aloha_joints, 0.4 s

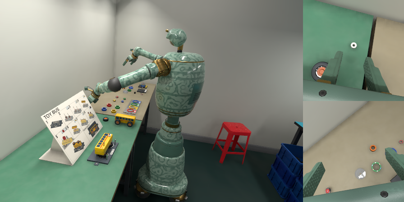R joints 83 13 -58 49 67 -80 -129, 750 -169 327, 64 3 -77, 4 -100 0, 110. L joints 53 58 -73 83 50 -63 -88, 553 473 77, 50 32 -80, 53 -85 0, 39. Torso joints 395. Base. Camera -653 1249 720, 54 -75 -37, -78 -62 12
[0.925, 1.018, -1.270, 1.441, 0.868, -1.092, -1.533, 0.36, 1.457, 0.232, -1.012, 0.850, 1.166, -1.400, -2.259, 1.00, 0.395, 0.000, 0.000, 0.000]

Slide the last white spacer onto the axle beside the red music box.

[0.927, 0.973, -1.276, 1.340, 0.850, -1.021, -1.587, 0.36, 1.457, 0.232, -1.012, 0.849, 1.167, -1.399, -2.260, 1.00, 0.395, 0.000, 0.000, 0.000]
